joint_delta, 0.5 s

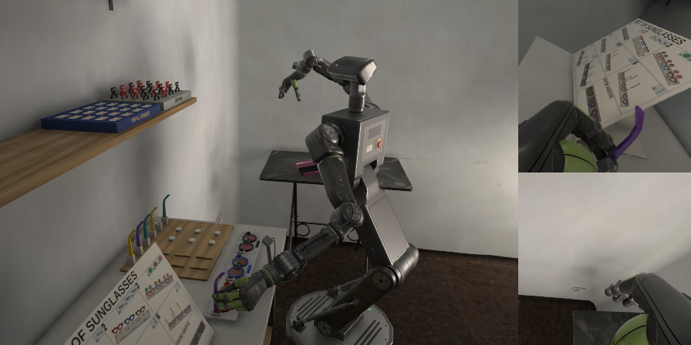R joints 118 43 -78 100 -95 97 -124, 479 -178 453, 0 0 -100, 100 0 0, 96, tips 15 -12 123, 21 106 124, 4 106 125, -13 107 122, -28 104 102. L joints -44 22 75 70 84 -7 42, -24 834 72, 77 55 -32, 59 -81 1, 0, tips 15 -39 124, 23 -52 125, 6 -53 125, -10 -43 56, -22 -41 51. Torso joints 454. Base. Camera -700 1477 782, 60 -72 -34, -77 -64 1

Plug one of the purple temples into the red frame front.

R501498500498500501500500 L525498509483535489431501t506463479i495523487m499518489r500500500l501500501 T499 B500500500
